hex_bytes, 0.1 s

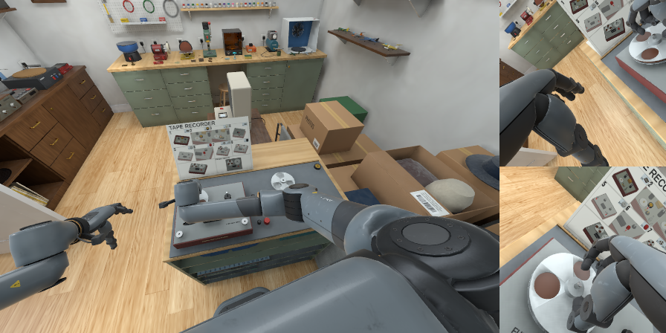R -246 647 384, 0 100 0, -29 0 96, 26, tips 17 17 108, 27 75 109, 6 44 75, -13 40 66. L -444 565 221, 0 100 0, 14 0 -99, 96, tips 17 13 122, 29 -106 123, 6 -107 125, -18 -107 121. Base. Head -19 49. Camera 754, 0 75 66, 100 0 0

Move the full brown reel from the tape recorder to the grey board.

7FB800840800800800BAF800800800800800800800800800800800800800800800800800800000800800800800800800800800800800800800800800800800800
